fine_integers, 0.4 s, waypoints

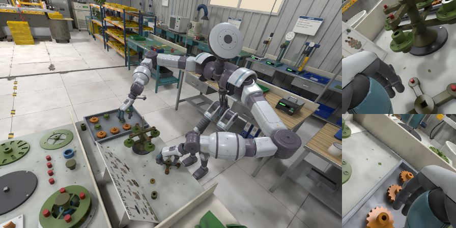R 762 -254 854, 1 1 -100, 99 17 1, 34, tips 22 30 152, 34 85 154, 9 85 154. L 699 243 824, 0 0 -100, -74 67 0, 51, tips 21 -22 153, 34 -93 155, 9 -94 154. Base. Camera 1133 719 1643, -53 -63 -57, -81 57 12
76248,-25378,85422,-20297,-23977,-148,3420,2167,3046,15249,3395,8520,15433,914,8491,15405,69864,24258,82436,12737,-28686,47,5113,2133,-2221,15278,3381,-9345,15463,906,-9403,15394,0,0,0

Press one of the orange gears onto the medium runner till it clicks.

76781,-23492,83977,-20384,-24172,-518,2393,2267,4163,15049,3293,7981,15333,913,7959,15304,69870,24226,82448,12736,-28688,44,5145,2135,-2217,15285,3391,-9358,15431,909,-9465,15395,-11,-6,0
